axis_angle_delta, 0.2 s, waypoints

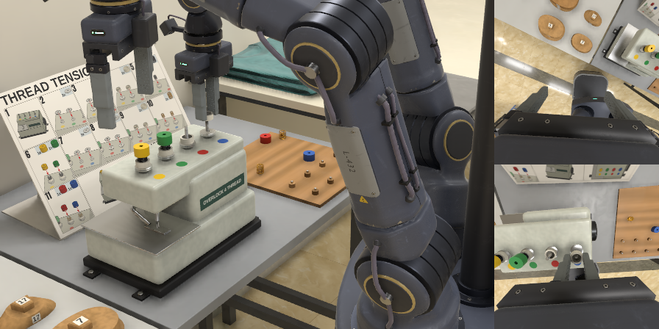R 473 -205 243, 1 0 -100, -33 -94 0, 24. L 424 222 430, 0 0 -100, 0 -100 0, 110. Base. Camera -12 1118 808, 27 -86 -43, -96 -28 -3

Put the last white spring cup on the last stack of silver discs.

right position: 0.0 0.0 -0.6; gripper: 1.4
left position: 0.0 0.0 0.0
